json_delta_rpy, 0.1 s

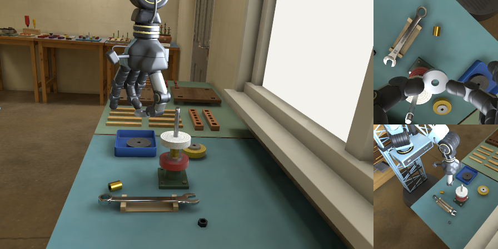R 614 -5 200, 0 0 -100, -58 82 0, 32, tips 0 -30 159, 30 94 176, 0 26 160, -30 101 175. Camera 617 -749 441, 14 93 -34, 99 -12 8

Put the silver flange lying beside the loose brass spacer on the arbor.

{"arm": {"position": {"x": 15.0, "y": 1.3, "z": 9.1}, "rotation": {"roll": 0.0, "pitch": 0.0, "yaw": -6.0}, "grip": 0.11}}
